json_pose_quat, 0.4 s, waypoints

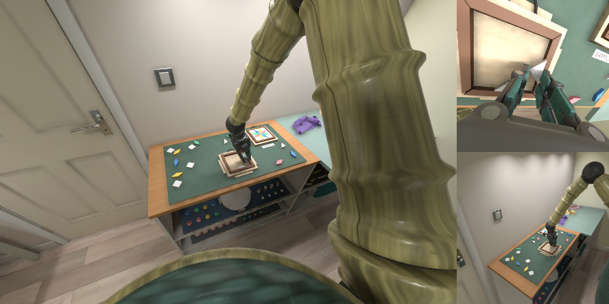R 699 -185 64, 6 -27 -96, 21 -94 27, 22. Base. Camera 132 -12 642, 73 -10 -68, -14 -99 0
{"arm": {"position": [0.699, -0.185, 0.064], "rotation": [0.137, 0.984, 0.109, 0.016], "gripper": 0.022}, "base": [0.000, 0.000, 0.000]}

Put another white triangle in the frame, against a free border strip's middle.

{"arm": {"position": [0.697, -0.187, 0.061], "gripper": 0.018}}
